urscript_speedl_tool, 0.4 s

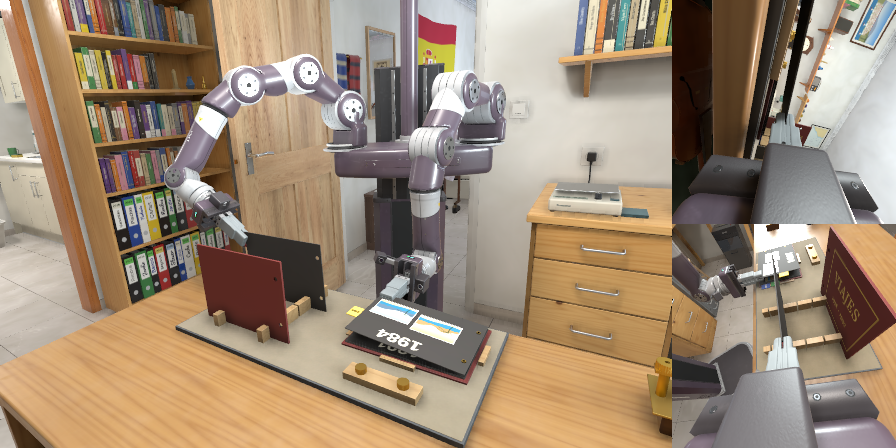R -227 271 838, 69 57 -44, -55 3 -83, 1. L 84 375 715, -54 0 -84, 8 -100 -5, 1. Base. Camera 415, -2 29 96, 100 6 0

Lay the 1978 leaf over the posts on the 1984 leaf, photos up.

speedl(in_tool([0.000, 0.000, 0.000, 0.00, 0.00, 0.00]), a=5) # right
rq_move(255) # right
speedl(in_tool([0.001, -0.005, 0.000, 0.00, 0.00, 0.00]), a=5) # left
rq_move(255) # left
set_base([0.000, 0.000, 0.000])
